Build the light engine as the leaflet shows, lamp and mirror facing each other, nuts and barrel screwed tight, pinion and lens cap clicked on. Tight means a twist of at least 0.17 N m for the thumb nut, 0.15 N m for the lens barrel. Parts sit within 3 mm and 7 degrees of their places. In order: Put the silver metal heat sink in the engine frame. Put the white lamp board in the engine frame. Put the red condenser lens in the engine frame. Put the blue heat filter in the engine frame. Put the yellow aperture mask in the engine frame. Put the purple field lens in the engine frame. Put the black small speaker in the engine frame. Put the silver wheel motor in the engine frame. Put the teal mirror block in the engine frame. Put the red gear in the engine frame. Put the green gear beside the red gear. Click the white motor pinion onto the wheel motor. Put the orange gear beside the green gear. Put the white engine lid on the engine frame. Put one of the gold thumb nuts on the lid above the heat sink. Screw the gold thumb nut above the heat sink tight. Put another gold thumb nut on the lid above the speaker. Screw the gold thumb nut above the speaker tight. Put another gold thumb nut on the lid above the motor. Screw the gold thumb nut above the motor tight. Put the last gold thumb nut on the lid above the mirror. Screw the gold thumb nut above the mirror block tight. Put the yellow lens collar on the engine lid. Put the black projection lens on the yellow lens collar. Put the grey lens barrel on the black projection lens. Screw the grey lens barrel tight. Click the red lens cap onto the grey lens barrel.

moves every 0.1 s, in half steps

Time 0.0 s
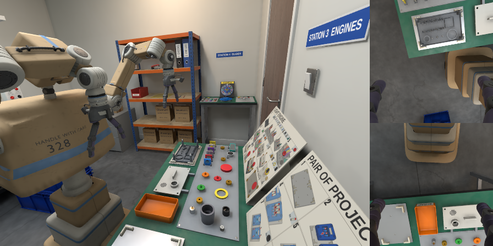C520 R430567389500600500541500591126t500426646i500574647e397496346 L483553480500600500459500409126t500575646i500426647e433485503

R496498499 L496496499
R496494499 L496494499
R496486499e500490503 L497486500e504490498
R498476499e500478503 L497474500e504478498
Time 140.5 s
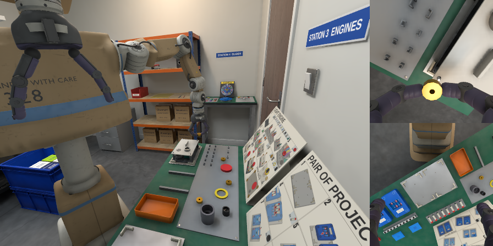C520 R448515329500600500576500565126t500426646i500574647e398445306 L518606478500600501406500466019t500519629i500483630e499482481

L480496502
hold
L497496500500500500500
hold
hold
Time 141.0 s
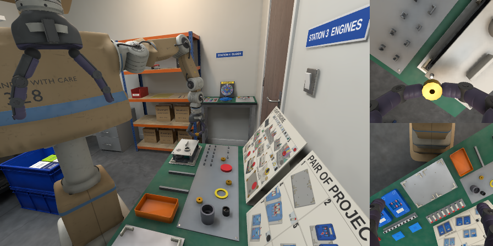C520 R448516329500600500576500565126t500426646i500574647e398445306 L516605478499600501410500457019t500519629i500483630e498482482

L497498500
L497502500
L499506502500498500500
L499508502500494500500
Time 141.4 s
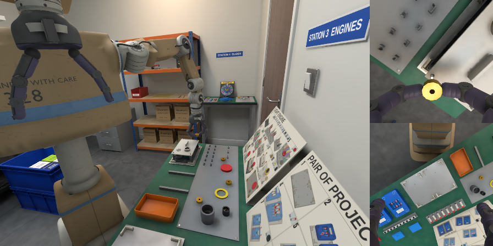C520 R448515329500600500576500565126t500426646i500574647e398445306 L516607478499600501410499456019t500519629i500483630e499483481

L497508500500490500500
L496506499501490498500
L497506500501490498500
L497506500500490500500
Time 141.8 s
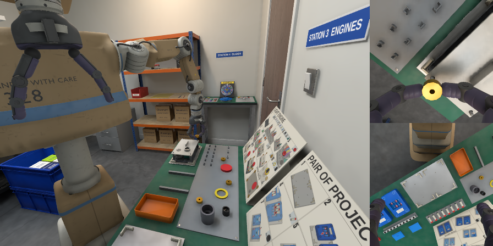C520 R448515329500600500576500565126t500426646i500574647e398445306 L516609478499600501414500450019t500519629i500483630e500484481

L497508500498490499500
L497508500498490499500
L497506500500490500500
L497506500500490500500e504512498
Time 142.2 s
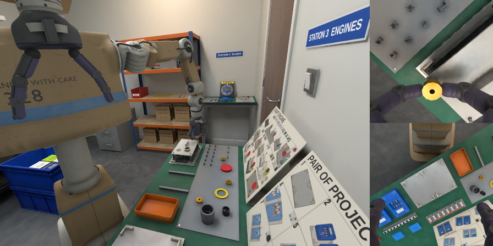C520 R448515329500600500576500565126t500426646i500574647e398445306 L516611479499600500418500443019t500519629i500483630e501486480

L497508500500492500500e504514498
L497508500e505512497
L497504500
Lt500493497
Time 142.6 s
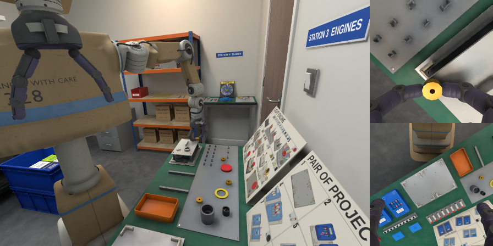C520 R448515329500600500576500565126t500426646i500574647e398445306 L516613479499600500419500441019t500519629i500483630e502488480

hold
hold
L498498499500546500500
L498498499500592500500
L498498499500614500500
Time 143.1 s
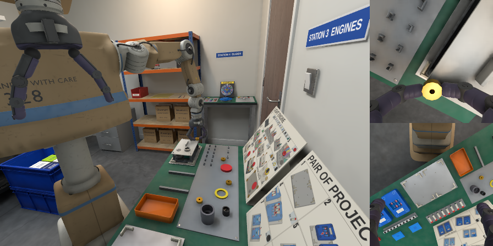C520 R448515329500600500576500565126t500426646i500574647e398445306 L516613478499600501402499479018t500519629i500483630e503488479

L498498499500614500500
L498496499498616499500
L497496500498614499500
L496498499500616500500
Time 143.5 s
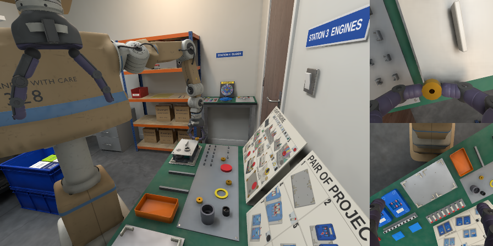C520 R448516329500600500576500565126t500426646i500574647e398445306 L516613478500600500419500559018t500518629i500483630e504487478

L496498499500616500500
L496496499500614500500
L496496499500616500500e500500500
L496498499500616500500
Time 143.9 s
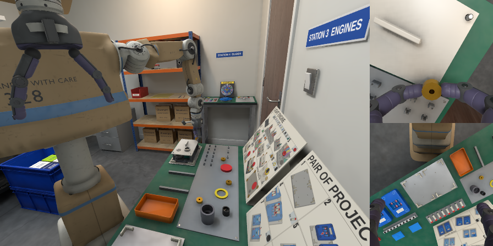C520 R448516329500600500576500565126t500426646i500574647e398445306 L516613478500600500489500599018t500518629i500483630e505487477

L496498499500614500500
L496496499500616500500
L496496499500616500500
L496498499500616500500
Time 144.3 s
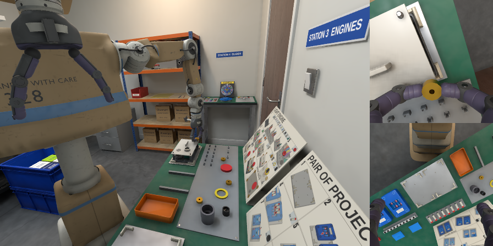C520 R448515329500600500576500565126t500426646i500574647e398445306 L516613478499600500567500575018t500518629i500483630e506487476

L496498499500614500500
L496496502500614500500
L496496502498616499500
L496496502498616499500
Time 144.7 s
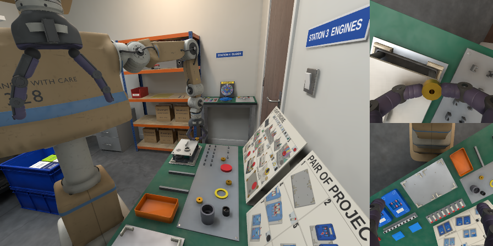C520 R448516329500600500576500565126t500426646i500574647e398445306 L516613478499600500600501502018t500518629i500483630e507487475

L496496502500616500500
L496498502500616500500
L496498502500616500500
L497496503500616500500e499502502
